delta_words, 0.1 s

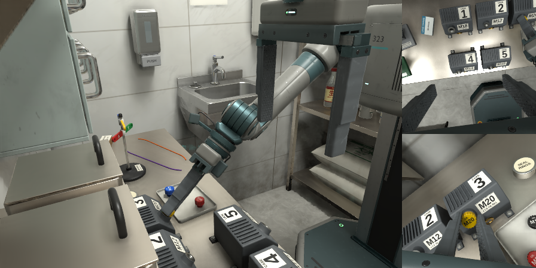R -86 405 524, -64 71 -30, 15 49 86, 29. L 128 153 371, 0 100 0, -43 0 90, 128. Camera 480, -2 39 92, 100 4 0

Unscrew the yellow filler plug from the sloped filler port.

R right 1 up 1 tipaway 22 ccw 24 tipleft 10 close 29 L tipaway 0
